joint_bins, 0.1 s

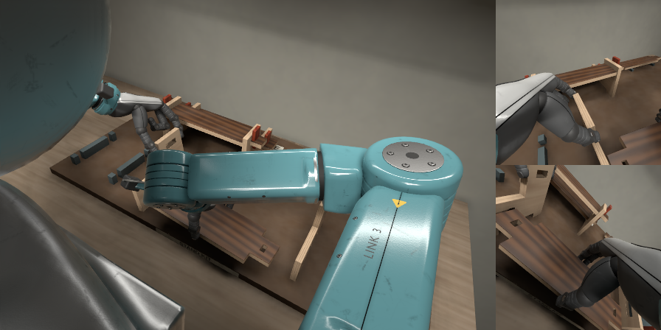R joints 100 10 -103 123 51 -96 117, 392 7 67, 1 -1 -100, 100 -3 1, 78, tips 18 3 125, 21 97 125, 4 96 125. L joints 113 69 -117 123 64 -29 81, 487 185 122, 0 -60 -80, -100 0 0, 46, tips 17 -4 125, 16 -84 125, 7 -45 62. Torso joints 296. Camera 67 -211 547, 69 32 -65, 48 -87 8

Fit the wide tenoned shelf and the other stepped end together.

128 126 128 127 129 127 128 168 128 128 128 128 128 128 128 128 128 128 128 128 128 128 128 128 82 128 128 128 128 128 128 128 128 128 128
